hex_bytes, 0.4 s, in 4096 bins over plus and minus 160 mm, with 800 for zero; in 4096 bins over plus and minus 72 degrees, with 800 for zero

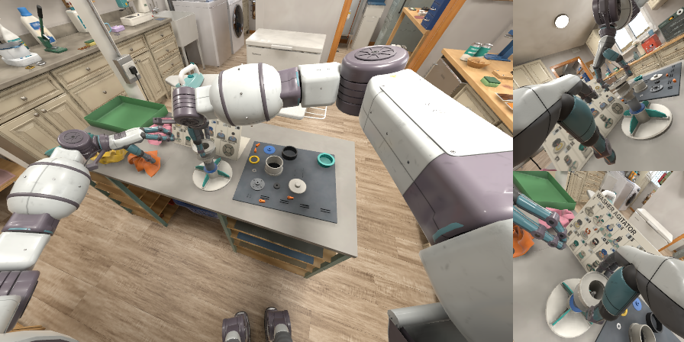R -221 499 523, 0 100 -8, -11 8 99, 84, tips 21 6 153, 34 112 154, 9 111 154. L -413 527 527, 52 80 28, -70 60 -39, 119, tips 21 14 152, 30 -130 154, 6 -130 154. Base. Head -6 52. Camera 701, 0 79 61, 100 0 0

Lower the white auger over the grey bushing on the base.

7FC80A8B180080080069B8107F77F7800800800800800800800800800800800800000800800800800800800800800800800800800800800
